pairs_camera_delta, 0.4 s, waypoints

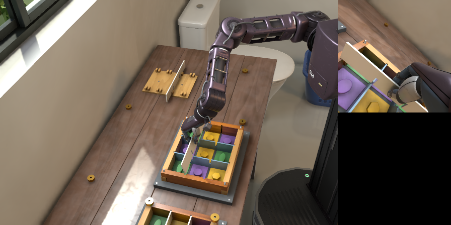R 87 101 1352, 23 77 60, -91 -3 40, 0, tips 13 35 104, 20 45 106, 5 46 105, -9 36 47, -18 35 43. Base. Camera 1076, -7 -74 -67

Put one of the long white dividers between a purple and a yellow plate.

position x=-1 y=+4 z=+4 thumb thumb_x=+7 thumb_y=+39 thumb_z=-28 index index_x=-6 index_y=-23 index_z=-13 middle middle_x=-2 middle_y=-20 middle_z=-13 ring ring_x=+0 ring_y=+0 ring_z=+0 little little_x=+0 little_y=+0 little_z=+0
